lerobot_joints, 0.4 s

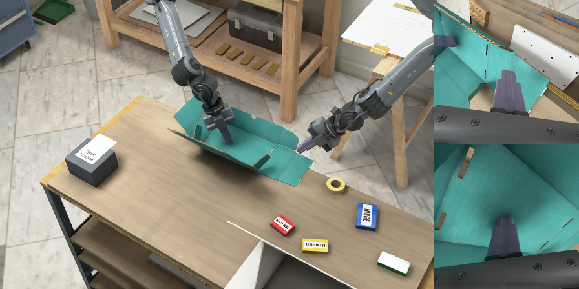R joints 24 26 -77 79 -38 -27 63, 296 -35 36, -2 38 -93, -73 63 27, 0. L joints -17 51 -46 95 -13 0 84, 224 199 67, 31 -60 -73, -4 76 -64, 0. Torso joints 756. Base. Camera 1332 778 1380, -53 -45 -72, -59 80 -6
{"right_j1.pos": 24.4, "right_j2.pos": 26.3, "right_j3.pos": -77.0, "right_j4.pos": 78.7, "right_j5.pos": -38.2, "right_j6.pos": -26.8, "right_j7.pos": 62.6, "right_grip.pos": 0, "left_j1.pos": -17.1, "left_j2.pos": 51.1, "left_j3.pos": -45.9, "left_j4.pos": 95.0, "left_j5.pos": -13.1, "left_j6.pos": -0.1, "left_j7.pos": 83.8, "left_grip.pos": 0, "t1.pos": 755.6, "forward.pos": 0.0, "left.pos": 0.0, "turn_left.pos": 0.0}

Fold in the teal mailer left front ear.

{"right_j1.pos": 24.1, "right_j2.pos": 25.8, "right_j3.pos": -77.4, "right_j4.pos": 77.3, "right_j5.pos": -36.5, "right_j6.pos": -26.4, "right_j7.pos": 61.5, "right_grip.pos": 0, "left_j1.pos": -22.8, "left_j2.pos": 50.5, "left_j3.pos": -48.9, "left_j4.pos": 95.6, "left_j5.pos": -5.9, "left_j6.pos": 0.8, "left_j7.pos": 79.9, "left_grip.pos": 0, "t1.pos": 755.2, "forward.pos": 0.0, "left.pos": 0.0, "turn_left.pos": 0.0}
